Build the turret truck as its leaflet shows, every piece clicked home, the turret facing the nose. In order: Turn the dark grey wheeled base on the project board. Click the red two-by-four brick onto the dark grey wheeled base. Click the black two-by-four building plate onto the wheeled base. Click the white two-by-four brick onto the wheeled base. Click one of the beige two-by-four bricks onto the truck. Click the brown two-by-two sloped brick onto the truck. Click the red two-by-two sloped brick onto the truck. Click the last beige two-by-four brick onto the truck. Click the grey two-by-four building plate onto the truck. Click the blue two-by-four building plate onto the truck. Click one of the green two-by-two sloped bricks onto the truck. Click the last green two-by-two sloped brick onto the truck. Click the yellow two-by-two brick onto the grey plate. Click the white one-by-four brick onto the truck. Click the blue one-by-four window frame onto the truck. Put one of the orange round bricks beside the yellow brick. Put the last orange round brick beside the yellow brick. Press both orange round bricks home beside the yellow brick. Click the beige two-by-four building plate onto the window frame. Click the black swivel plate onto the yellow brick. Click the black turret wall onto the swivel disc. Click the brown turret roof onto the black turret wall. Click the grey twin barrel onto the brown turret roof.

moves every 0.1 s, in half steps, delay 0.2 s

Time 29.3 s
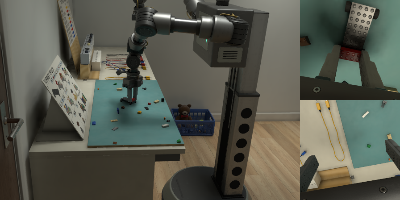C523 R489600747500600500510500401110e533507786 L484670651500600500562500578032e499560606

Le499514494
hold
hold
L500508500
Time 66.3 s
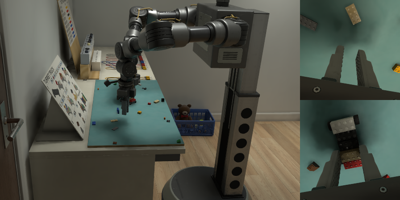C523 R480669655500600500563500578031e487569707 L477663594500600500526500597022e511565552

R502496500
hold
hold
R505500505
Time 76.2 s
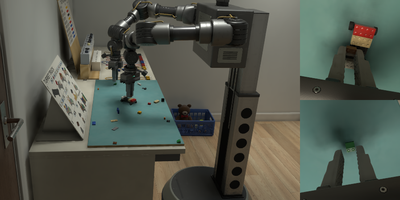C523 R455668728500600500529500596022e491563762 L480666659500600500437500422015e499573607

L500500498
L501502496500498500500
L500506498
L500508498
L502506498
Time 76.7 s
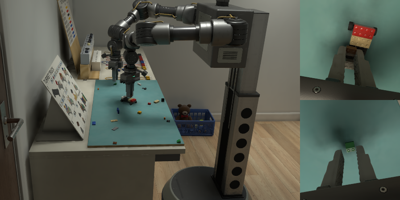C523 R455668728500600500529500596022e491563762 L480667659500600500438500422015e499573606

L503504497
L499504494
L496506491
L495504493
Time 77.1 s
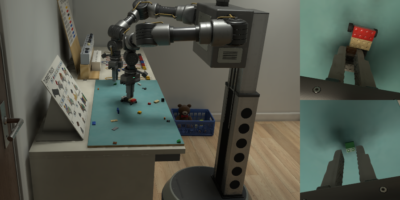C523 R455668728500600500529500596022e491563762 L480668658500600500438500422015e499574606

L497504495
L500510498
L500516498
L502516498
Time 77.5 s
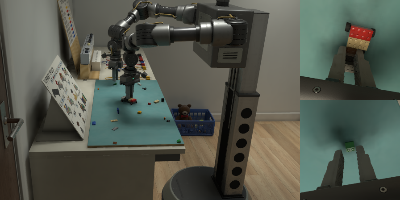C523 R455668728500600500529500596022e491563762 L480669657500600500438500422015e499575605

hold
L500516500
hold
hold
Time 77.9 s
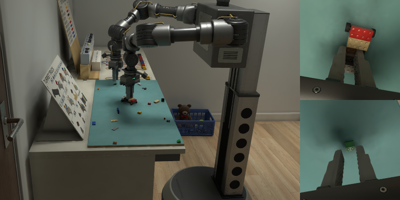C523 R455668728500600500529500596022e491563762 L480669657500600500438500422015e499575605

L500508498
L500500498
L500500500
L500500500500500500510
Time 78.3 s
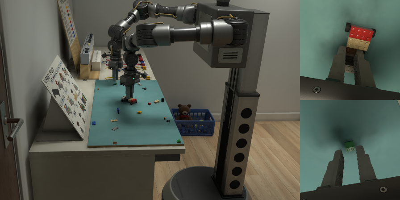C523 R455668728500600500529500596022e491563762 L480669657500600500438500422015e499575606

L500500500500500500507
hold
L500498500
hold
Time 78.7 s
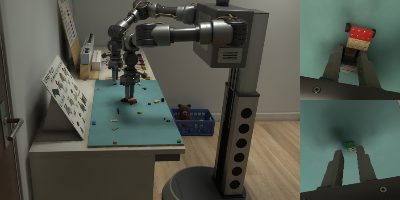C523 R455668728500600500529500596022e491563762 L480669657500600500438500422023e499575605

L502488500500502500500
L504478499500506500500
L518474494500522500500
L537478490500540500500
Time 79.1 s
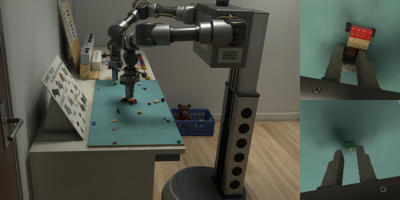C523 R455668728500600500529500596022e491563762 L480667657500600500437500422022e499574605

L560488487500562500500e496476479
L575496484500578500500e499476477
L582500481500586500500
L576502482500584500500
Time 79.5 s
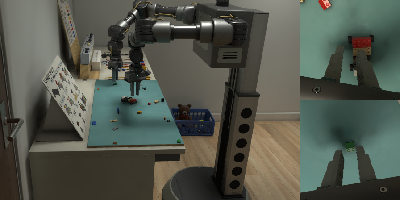C523 R455668728500600500529500596022e491563762 L489664655500600500414500449022e499570601

L563512485498574498500
L545520489498560498500
L530520494500538498500
L515516495500520500500
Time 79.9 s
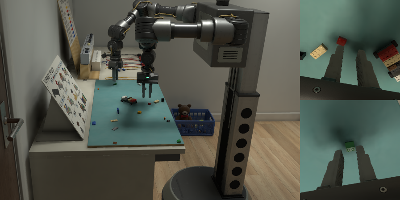C523 R455668728500600500529500596022e491563762 L502665652499600500400499499022e498567598

L507508497
hold
hold
hold
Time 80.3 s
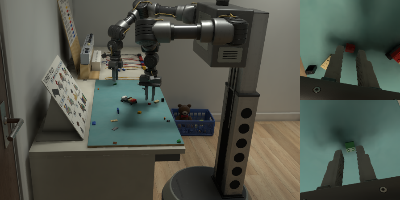C523 R455668728500600500529500596022e491563762 L507668651500600500402500518022e499570598

L498508502
L498514500500502500500
L500518500
L500518500
L500514500
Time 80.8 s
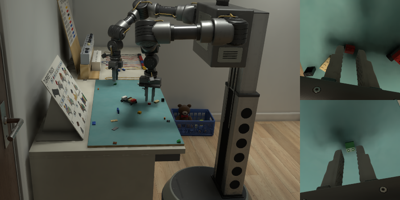C523 R455668728500600500529500596022e491563762 L506670651500600500402500519022e499571599

L500508500
L500504500
hold
hold
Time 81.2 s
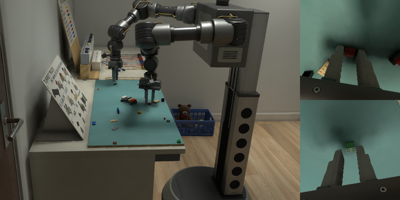C523 R455668728500600500529500596022e491563762 L506673651500600500402500519022e499573599

L500500498500500500478
hold
hold
hold
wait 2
